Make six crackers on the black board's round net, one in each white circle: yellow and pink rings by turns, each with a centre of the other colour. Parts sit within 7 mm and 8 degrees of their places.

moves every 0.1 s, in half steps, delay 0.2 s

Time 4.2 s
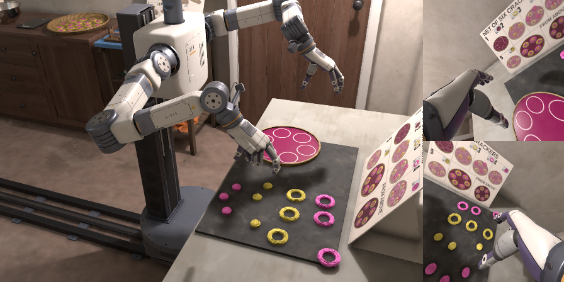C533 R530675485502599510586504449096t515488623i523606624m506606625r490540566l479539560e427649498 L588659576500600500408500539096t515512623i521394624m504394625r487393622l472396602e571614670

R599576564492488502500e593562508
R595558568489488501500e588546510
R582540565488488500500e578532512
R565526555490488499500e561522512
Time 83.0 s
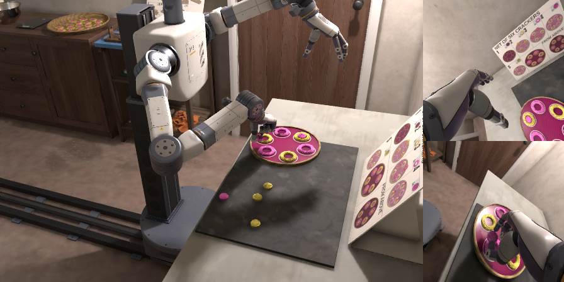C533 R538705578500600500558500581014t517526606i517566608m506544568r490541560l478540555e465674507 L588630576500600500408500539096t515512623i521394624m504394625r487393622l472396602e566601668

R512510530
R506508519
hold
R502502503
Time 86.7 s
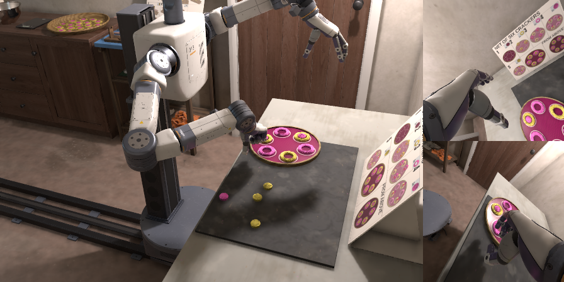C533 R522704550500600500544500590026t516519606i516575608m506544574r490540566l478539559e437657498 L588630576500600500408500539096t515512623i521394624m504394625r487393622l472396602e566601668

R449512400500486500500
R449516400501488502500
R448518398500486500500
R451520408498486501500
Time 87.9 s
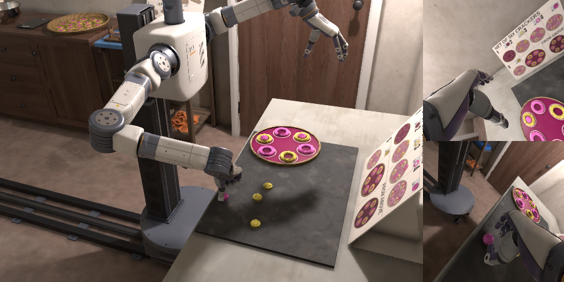C533 R500711507500600500523500597026t516519606i516575608m506544574r490540566l478539559e422644498 L588630576500600500408500539096t515512623i521394624m504394625r487393622l472396602e566601668

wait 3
R500508500
R500516500
R500520500
R500518500
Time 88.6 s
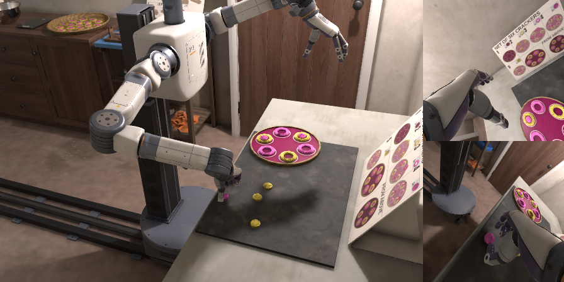C533 R500712507500600500523500597026t516519606i516575608m506544574r490540566l478539559e422645498 L588630576500600500408500539096t515512623i521394624m504394625r487393622l472396602e566601668

R500512500
R500508500t501506500i501494500
R500504500499502498500t501507500i500497499
Rt500503500i500497499m500500499r500500499l501500499
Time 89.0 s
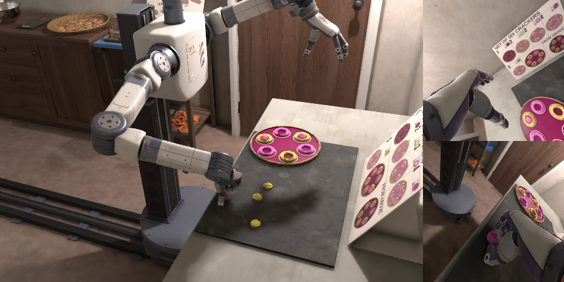C533 R500716507500600500523500597025t516519606i516575608m506544574r490540566l478539559e423646498 L588630576500600500408500539096t515512623i521394624m504394625r487393622l472396602e566601668

R500500500500504500500t501506500i501495500m500500501r500500501l501500500
Rt501506500m500500501
Rt500501500i500496501r500500501
Rt500496500i500499500
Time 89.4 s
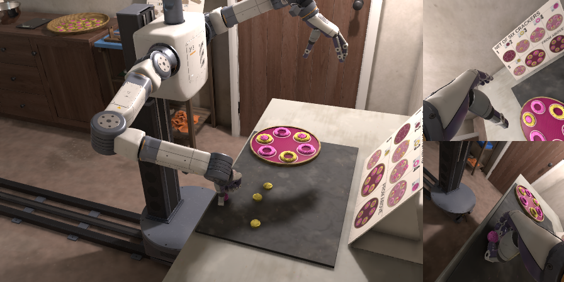C533 R500716507500600500525500597013t517527607i517568608m506544575r490540566l479539559e422645499 L588630576500600500408500539096t515512623i521394624m504394625r487393622l472396602e566601668

Rt499499499i500497499m500500498r500500498l500500499
R500500500t500503498i501495498m500500497r500500497l500500497
Ri501495498m500500497r500500497l501500497
Rt501505499m500500497r500500497
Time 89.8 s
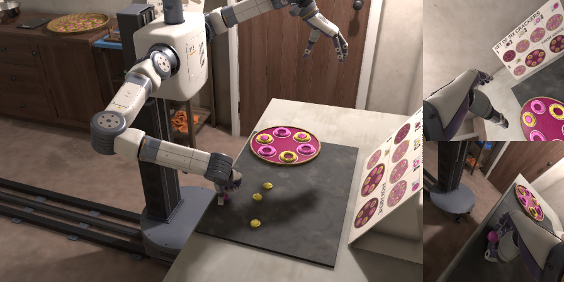C533 R500716507500600500525500597014t517525606i517566607m506544574r490540565l479539559e422645498 L588630576500600500408500539096t515512623i521394624m504394625r487393622l472396602e566601668

Ri501495498m500500497r500500497l501501497
R500496500m500500497r500500497
R500490500m500500497r500500497l500500498
R504480503500502500500m500500497r500501497l500500498
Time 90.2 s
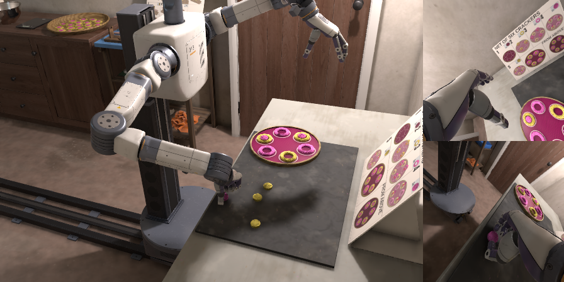C533 R500716507500600500525500597014t517526607i518566607m506544570r490540561l479540555e422645499 L588630576500600500408500539096t515512623i521394624m504394625r487393622l472396602e566601668

R508470507500508500500
R521464518500514500500m500500497r500501498l500501498
R538464531500520500500
R557468549502522499500e519512497
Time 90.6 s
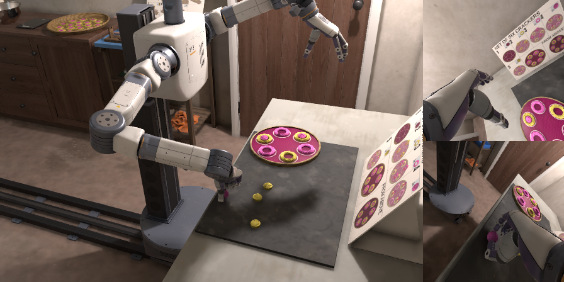C533 R502710508500600500529500596014t518526607i518566607m506544566r490541558l479540552e421643498 L588630576500600500408500539096t515512623i521394624m504394625r487393622l472396602e566601668

R572472560502524499500m500501498r500501499l500501499e534524495
R584476568500524500500
R587482571500524500500
R585488571499522498500r499501499l500501500
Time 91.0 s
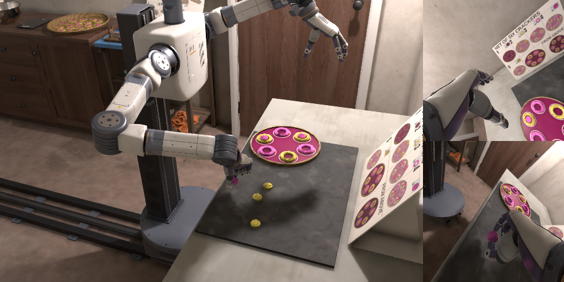C533 R513705518500600500542500591014t518526607i518566607m506544563r490541557l478541551e427648498 L588630576500600500408500539096t515512623i521394624m504394625r487393622l472396602e566601668

R584492570499522498500
R585494571501524497500
R588498572502524499500
R586502573500524500500
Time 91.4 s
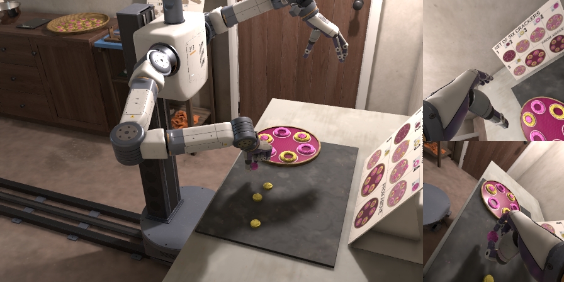C533 R532703533500600500558500582014t518526607i518566607m506545563r490542556l478542551e441658498 L588630576500600500408500539096t515512623i521394624m504394625r487393622l472396602e566601668

R587506571500524500500
R580510565499524498500
R568514556499524498500
R552516544499522498500e549518518
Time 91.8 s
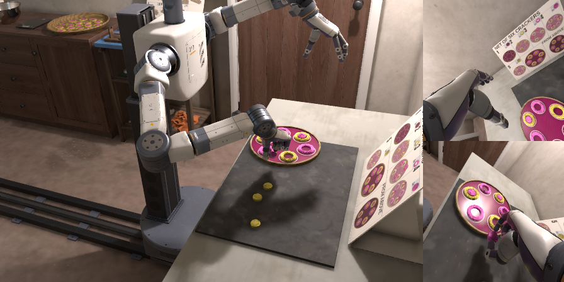C533 R548703546500600500569500572014t518526607i518566607m506545563r490542556l478542551e459667502 L588630576500600500408500539096t515512623i521394624m504394625r487393622l472396602e566601668

R538514531502518499500
R525512520502512499500
R513508511499506498500
R506506506
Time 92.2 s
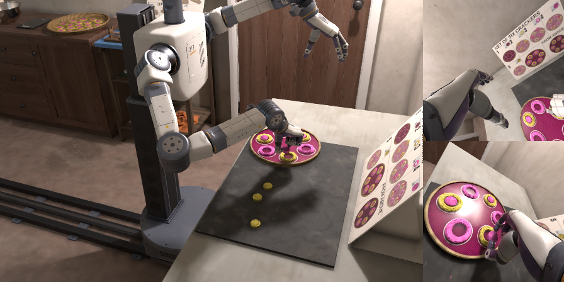C533 R558706554500600500578500562014t518526607i518566607m506545563r490542556l478542551e467670506 L588630576500600500408500539096t515512623i521394624m504394625r487393622l472396602e566601668

hold
hold
hold
hold
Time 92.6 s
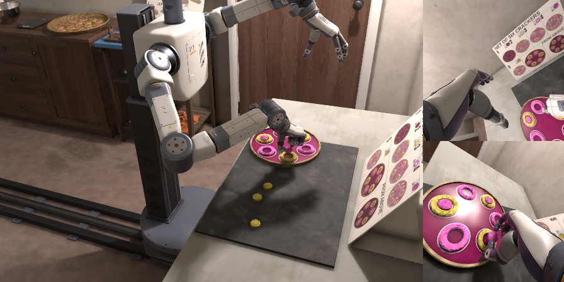C533 R559707555501600500579500561014t518526607i518566607m506545563r490542556l478542551e467671506 L588630576500600500408500539096t515512623i521394624m504394625r487393622l472396602e567601668

hold
R500510500
R499522498
R499528498501502502500
R500522500
R500516500
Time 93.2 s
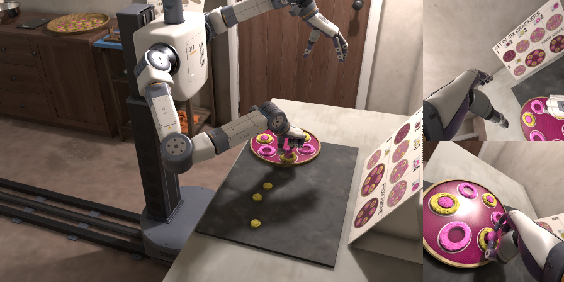C533 R559711555500600500580500561014t518526607i518566607m506545563r490542556l478542551e467672506 L588630576500600500408500539096t515512623i521394624m504394625r487393622l472396602e567601668

R500510500t499504498i500496499
Rt500501500i500499500
Rt500499500i500501500
R500498500t500496500i500503499
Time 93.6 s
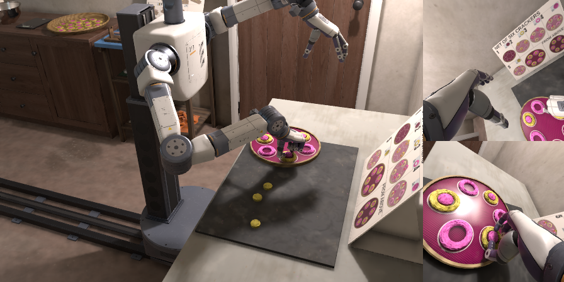C533 R559713555500600500580500560014t517526607i517566608m506545563r490542556l478542551e466673507 L588630576500600500408500539096t515512623i521394624m504394625r487393622l472396602e567601668

Rt500494501i500506500
Rt499494500i499507500m500499505r500500503l501498503
Rm500498507r500499504l500499503
Ri499503500m500499508r500500505l500499504
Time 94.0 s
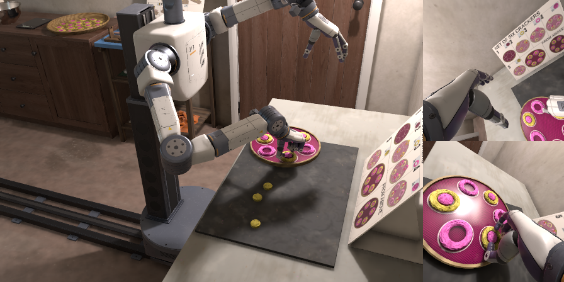C533 R559713555500600500580500560023t517520608i517572607m506544564r490542557l478542552e466673507 L588630576500600500408500539096t515512623i521394624m504394625r487393622l472396602e567601668

R500496500m500500506r500500504
R500488500t500500499m500501504r500500503l501498504
R499478498500502500500r500500502
R495468491500508500500m500500501r500500502l501499503
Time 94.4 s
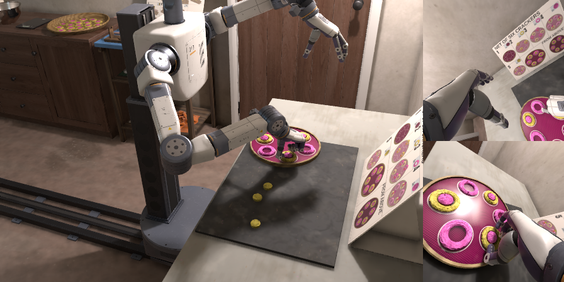C533 R559712555500600500580500560025t516519607i516575607m506543573r490542562l478540556e467672507 L588630576500600500408500539096t515512623i521394624m504394625r487393622l472396602e567601668

R484464475500514500500m500500501
R472466454500520500500
R457478430500522500500r500499501
R447490413500524500500
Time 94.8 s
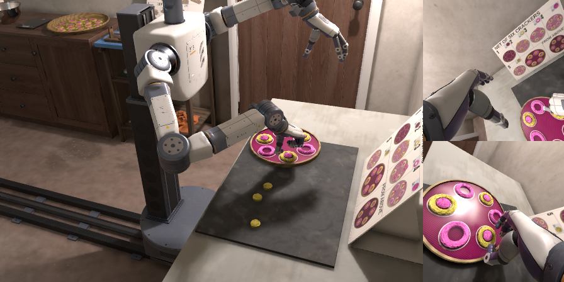C533 R556705550500600500585500553025t516519606i516575607m506544574r490542564l479539559e462669504 L588630576500600500408500539096t515512623i521394624m504394625r487393622l472396602e567601668

R441502402500524500500
R442514400500524500500r500499501
R444522408500524500500
R453526419500524500500
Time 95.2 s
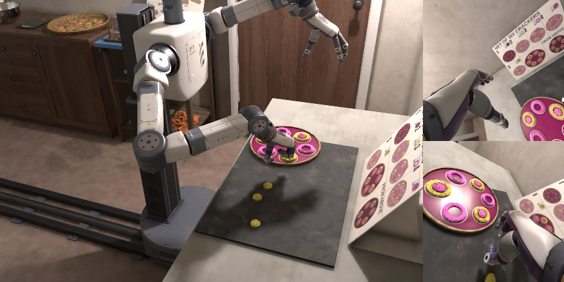C533 R545705532501600500592500538025t516519606i516575607m506544574r490541566l479539559e445662499 L588630576500600500408500539096t515512623i521394624m504394625r487393622l472396602e567601668

R463526438500520500500
R474524457500516500500
R484518475500512500500
R492512486
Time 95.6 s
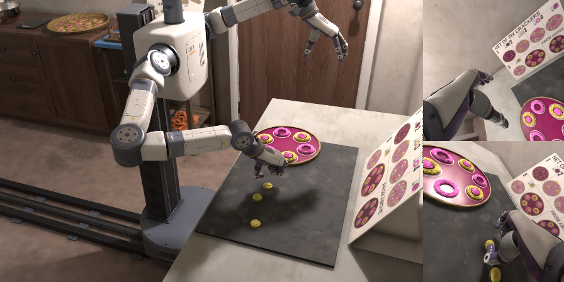C533 R537710519501600500597499525025t516519606i516575607m506544574r490540566l479539559e433656498 L588630576500600500408500539096t515512623i521394624m504394625r487393622l472396602e567601668

R496508493498504501500
hold
hold
R500500500
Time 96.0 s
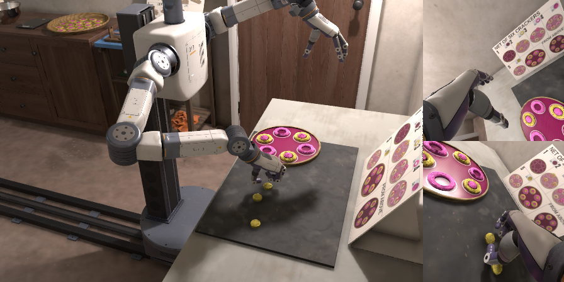C533 R536712517500600500598500521025t516519606i516575607m506544574r490540566l479539559e432655498 L588630576500600500408500539096t515512623i521394624m504394625r487393622l472396602e567601668

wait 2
R502508499
R502516499
R500520500
R500518500
R500512500
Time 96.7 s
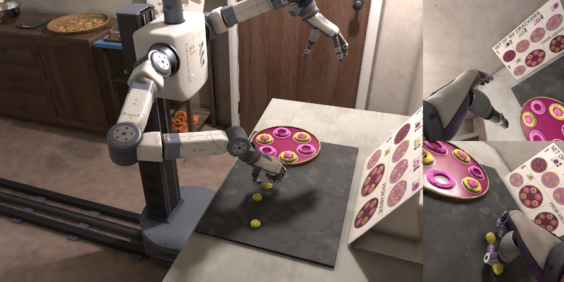C533 R536714517500600499598500521025t516519606i516575607m506544574r490540566l479539559e432656498 L588630576500600500408500539096t515512623i521394624m504394625r487393622l472396602e567601668

R500508500t501505500i501494500
R500504500500498500500t501511500i501489500
R500502500500496500500
Rt500499500i500500499r500500499
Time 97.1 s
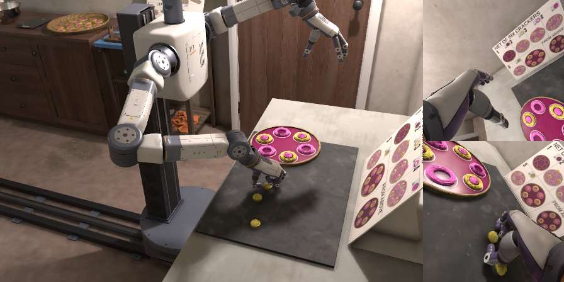C533 R536716517500600500598500521021t517521606i517571608m506544574r490540566l479539559e432657499 L588630576500600500408500539096t515512623i521394624m504394625r487393622l472396602e567601668

Rt500500499i501499498m500500497r500500497l500501498
Ri501498498l501500497
Rt500503499i500496499m500500497r500500497l501500497
Rt500504499i500496500m500500497r500500497l501501498
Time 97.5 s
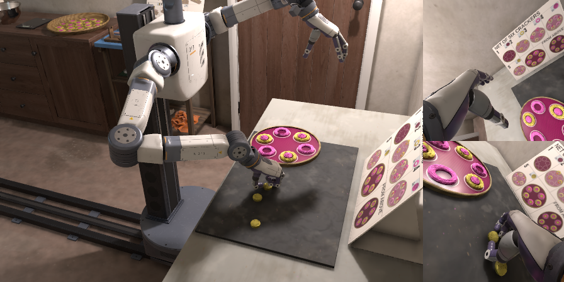C533 R536716517500600500597500523015t517525606i518567606m506544573r490540564l479540558e432657499 L588630576500600500408500539096t515512623i521394624m504394625r487393622l472396602e567601668

Rm500500497r500500497l500500498
Rt500504499i501495499m500500497r500500497l500500498
Rm500500497r500501497l500500498
Rm500500497r500501497l500501498
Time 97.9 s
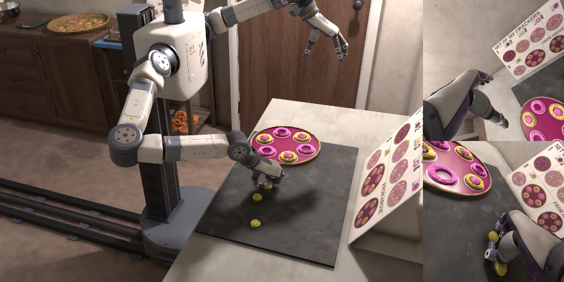C533 R536716517500600500597500523014t517526606i517566607m506544568r490540560l479540555e432657499 L588630576500600500408500539096t515512623i521394624m504394625r487393622l472396602e567601668

R500496500m500500497l500501498
R500490500
R503480505t500504498m500501498r500501498l500501499
R505470513
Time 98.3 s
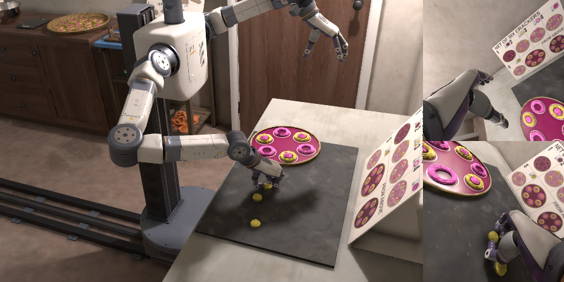C533 R536716517500600500597500523014t517526607i518566608m506544565r490541558l478541552e432656499 L588630576500600500408500539096t515512623i521394624m504394625r487393622l472396602e567601668

R510464531
R516464553m500500499r500502499l500501499e524504498
R523466579
R528472599501500502500
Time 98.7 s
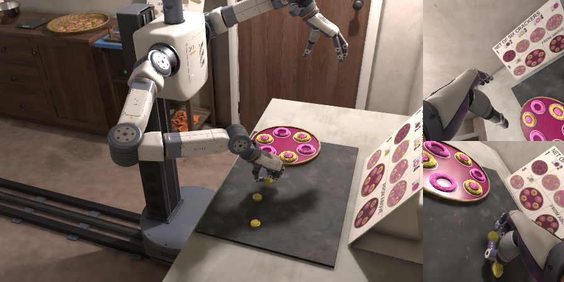C533 R537710521500600500597500523014t517526607i518566608m506545563r490542556l478542551e435656498 L588630576500600500408500539096t515512623i521394624m504394625r487393622l472396602e567601668

R533476612
R533482617
R534488614
R535492616
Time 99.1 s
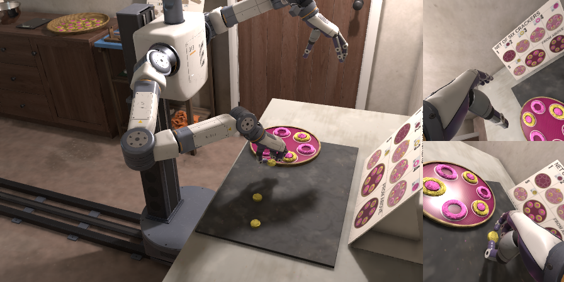C533 R544704543500600500597500523014t517526607i518566608m506545563r490543555l478542551e447664500 L588630576500600500408500539096t515512623i521394624m504394625r487393622l472396602e566601668

R534496614500502500500
R534498614
R533502617
R534506614e594534558
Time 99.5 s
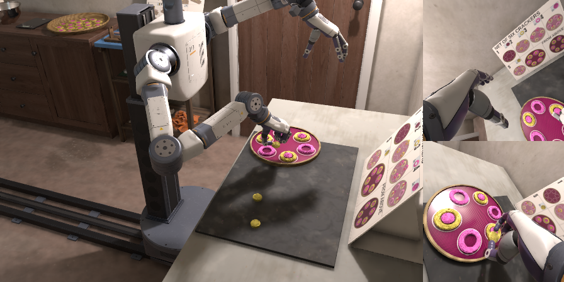C533 R551703566500600500598500522014t517527607i518566608m506545563r490543555l478542551e467675508 L588630576500600500408500539096t515512623i521394624m504394625r487393622l472396602e566601668

R530510607
R526514593
R520516573
R516516553
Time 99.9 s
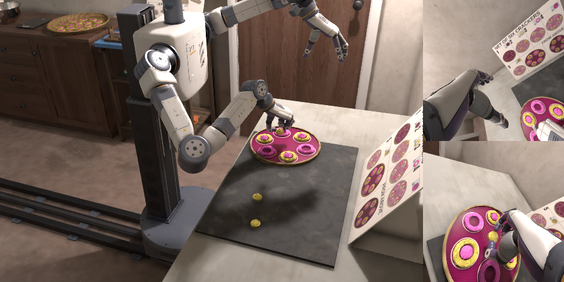C533 R556704585500600500598501522014t517527607i518566608m506545563r490543555l478542551e484681520 L588630576500600500408500539096t515512623i521394624m504394625r487393622l472396602e566601668

R510512534
R503508519502500499500
R502504508
hold
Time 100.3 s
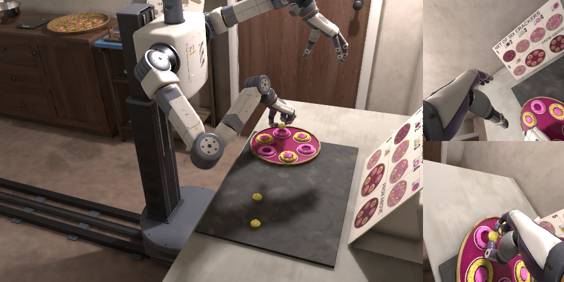C533 R559707595500600500598501522014t517527607i518566608m506545563r490543555l478542551e489684526 L588630576500600500408500539096t515512623i521394624m504394625r487393622l472396602e566601668

hold
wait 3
R500512500t499503499i501494497
R500522500500502500500
R500526500
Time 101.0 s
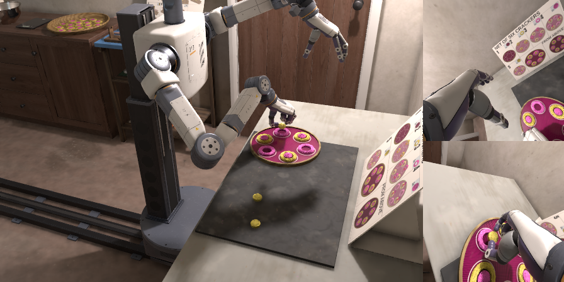C533 R559708596500600501598500522014t517526607i518566608m506545563r490543555l478542551e488685526 L588630576500600500408500539096t515512623i521394624m504394625r487393622l472396602e567601668

R500522500
R500518500
R500512500i501496499
R500502500t500501500i500499500
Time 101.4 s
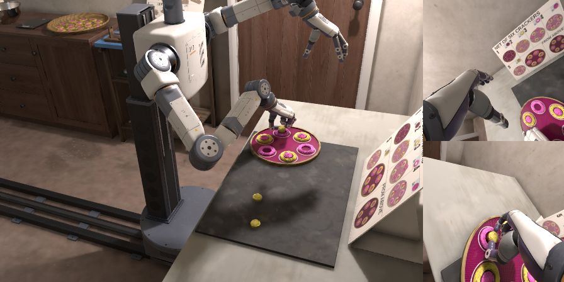C533 R559712596500600501598500521014t517526607i518566607m506545563r490543555l478542551e487686527 L588630576500600500408500539096t515512623i521394624m504394625r487393622l472396602e567601668

Rt500499500i500501500
Rt500496500i500503499
Rt499494501i499506500
Rt500493500i499507500m500499505r500498504l501498503
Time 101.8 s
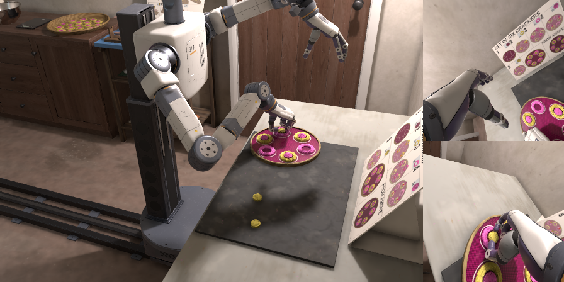C533 R559713596500600501598500521016t517525607i518567607m506545563r490543555l478542551e486687527 L588630576500600500408500539096t515512623i521394624m504394625r487393622l472396602e567601668

Rt500496499i499506500m500498507l501497505
Ri499503500m500498507r500498507l500499503
R500496500m500500506r500500504l501498503
R500488500m500501504r500500502l501498503
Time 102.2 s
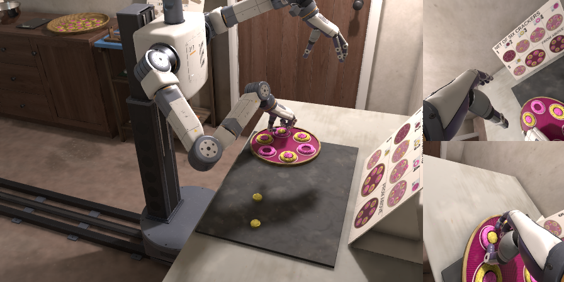C533 R559713596500600501598500521025t517518607i517575607m506543569r490541560l478540555e486687527 L588630576500600500408500539096t515512623i521394624m504394625r487393622l472396602e567601668

R499478494500498500500m500501503r500500502
R494470485500496500500l500500502
R487468464500494500500r500500502
R479470441500490500500r500500502
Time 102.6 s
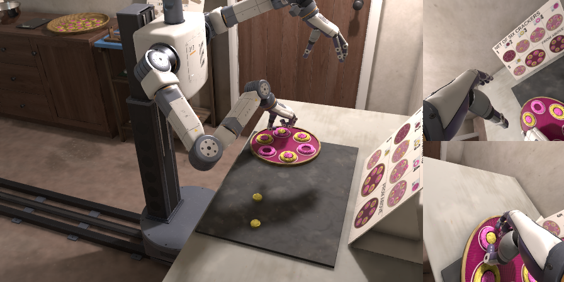C533 R559710595500600501598500522025t517518606i516575607m506543574r490541563l479538557e487685525 L588630576500600500408500539096t515512623i521394624m504394625r487393622l472396602e567601668

R472478417500490500500l500501501
R464484399500490500500r500499501e421456427
R460490387500490500500
R458492384500488500500
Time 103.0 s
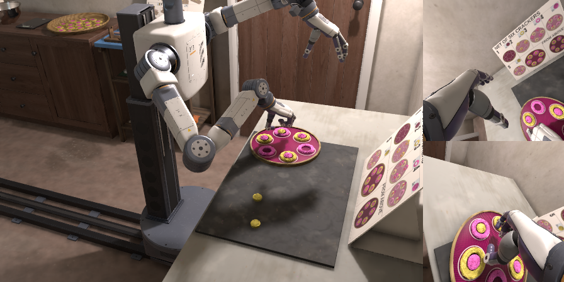C533 R554704580500600500596500528025t517518606i516575607m506543574r490541566l479539559e476679514 L588630576500600500408500539096t515512623i521394624m504394625r487393622l472396602e567601668

R458498384500488500500
R459502385500488500500
R460506383501490502500
R460508383501490502500
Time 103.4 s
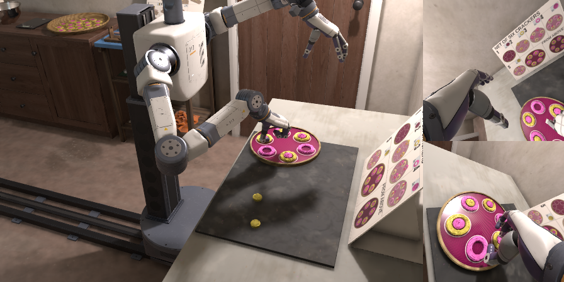C533 R546703560501600500594499535025t517518606i516575607m506543574r490540566l479539559e455668502 L588630576500600500408500539096t515512623i521394624m504394625r487393622l472396602e567601668

R459510385500490500500
R459512385500490500500
R458514384498490501500
R459516385500488500500
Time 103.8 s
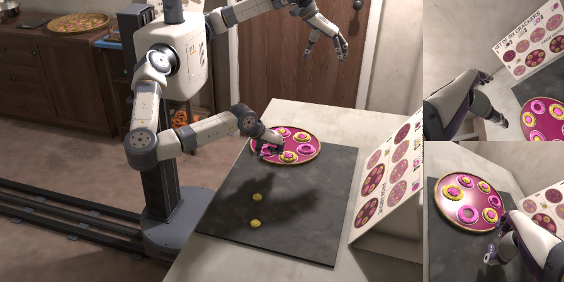C533 R537705534500600500591500542025t517518606i516575607m506543574r490540566l479539559e437657498 L588630576500600500408500539096t515512623i521394624m504394625r487393622l472396602e567601668

R462520395500488500500
R468520406500488500500
R474520428498490501500
R481516449498492501500
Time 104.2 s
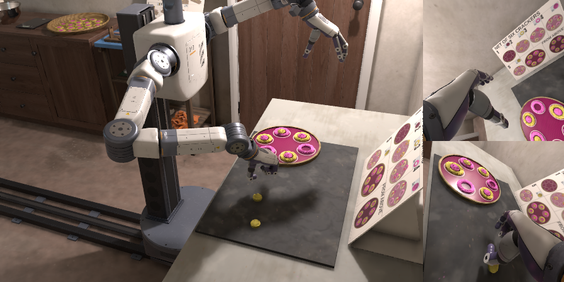C533 R529709512500600500587499549025t517518606i516575607m506543574r490540566l479539559e429650498 L588630576500600500408500539096t515512623i521394624m504394625r487393622l472396602e567601668

R489512467
R494508481500496500500
R497506490
hold
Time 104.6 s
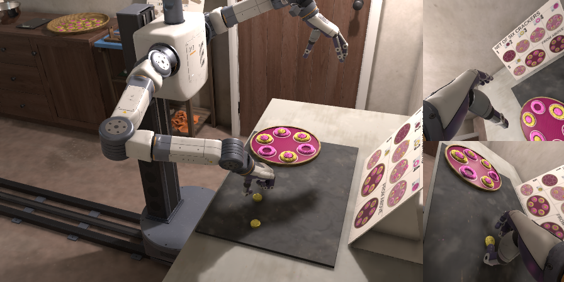C533 R527711505500600500585500553025t517518606i516575607m506543574r490540566l479539559e428650498 L588630576500600500408500539096t515512623i521394624m504394625r487393622l472396602e567601668

hold
hold
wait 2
R500508500
R500516500
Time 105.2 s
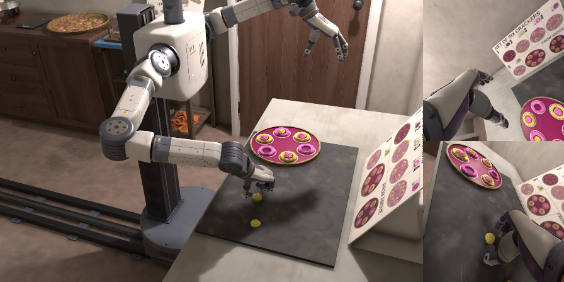C533 R526712504500600500585500553025t517518606i516575607m506543574r490540566l479539559e428650498 L588630576500600500408500539096t515512623i521394624m504394625r487393622l472396602e567601668

R500520500
R500518500
R500512500
R500508500t500506500i500494500
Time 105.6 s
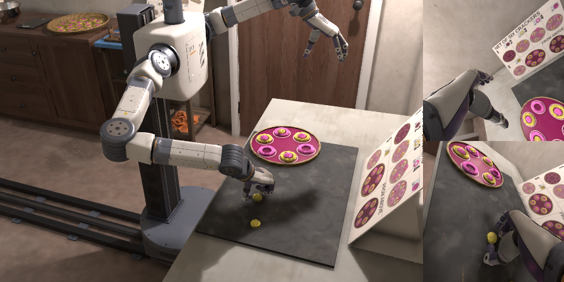C533 R526715504500600500585500553025t517518606i516575607m506543574r490540566l479539559e428652498 L588630576500600500408500539096t515512623i521394624m504394625r487393622l472396602e566601668

R502504499500504500500t500507500i500498500
Rt500503499i500498499m500500499r500500499l500500499
R500500500500504500500t501506500i501495500m500500501r499500500l500500501
Rt501506500i501496501m500500501l500500501
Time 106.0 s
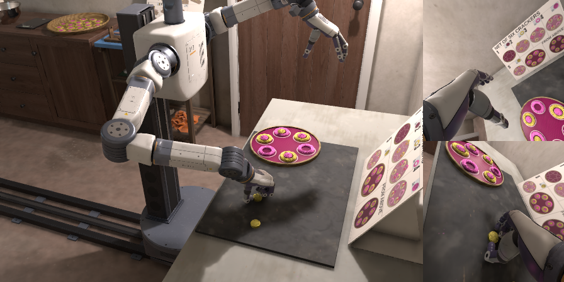C533 R527716504500600500585500552018t517524606i517572607m506543574r490540566l479539559e428652498 L588630576500600500408500539096t515512623i521394624m504394625r487393622l472396602e566601668

Rt500502500i500496501r500500501
Rt500496500i499500500
R500500500t500498499i500497499m500500499r500500499l501500499
Rt500502499i501495498m500500497r500500497l501500497
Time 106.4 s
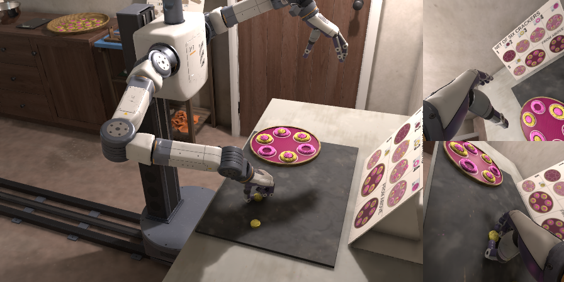C533 R527716504500600500586500551015t517525606i517568608m506543575r490540566l478539560e428652498 L588630576500600500408500539096t515512623i521394624m504394625r487393622l472396602e567601668

Rt500504499
Rt500504499i500496499m500500497r500500497l501500497
Rt500505499m500500497r500500497
R500496500i501495499m500500497r500500497l500500498
